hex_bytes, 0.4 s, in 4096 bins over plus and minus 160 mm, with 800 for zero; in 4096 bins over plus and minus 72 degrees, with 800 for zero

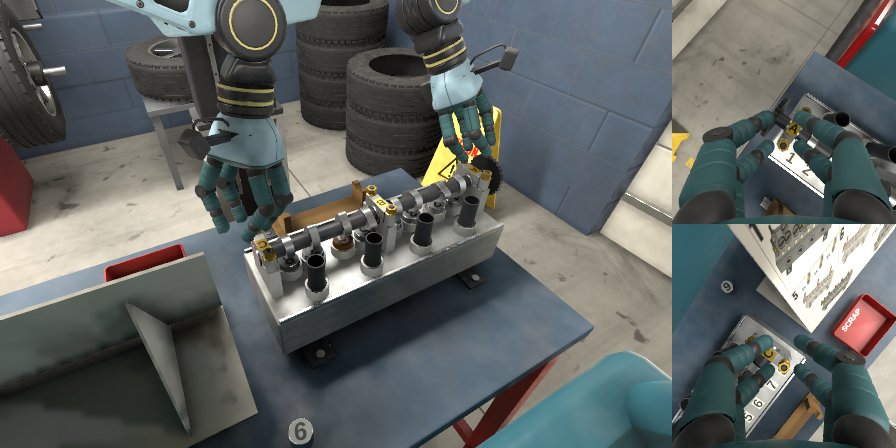R -115 306 350, -12 96 -26, -90 0 43, 21, tips 19 -19 131, 19 18 131, -19 19 131, -19 -19 132. L 226 303 532, 45 86 -23, -46 0 -89, 20, tips 19 18 131, 19 -18 131, -19 -18 131, -19 19 131. Base. Camera 509, 0 66 75, 100 0 0

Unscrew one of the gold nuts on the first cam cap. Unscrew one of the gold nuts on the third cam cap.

7B98927E06817FACE8CFA8008008008008008008008008008008008007CC8838035C772ECA4D16800800800800800800800800800800800800800800800
